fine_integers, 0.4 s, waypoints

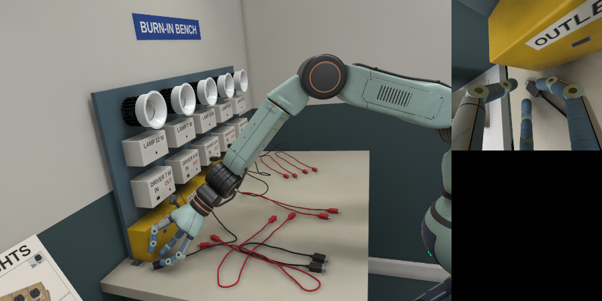R 683 328 837, 60 48 -64, -51 -39 -77, 34, tips 0 -25 147, 22 12 146, -22 12 147. Base. Camera 180 926 1298, 41 -87 -27, -91 -39 -13
68333,32786,83728,-20721,10118,-4640,3432,0,-2493,14653,2181,1209,14619,-2242,1239,14707,0,0,0

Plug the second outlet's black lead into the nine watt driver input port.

68573,32883,82211,-20688,10117,-4669,3285,0,-2247,14656,2032,1113,14616,-1988,1090,14659,1,-1,-1
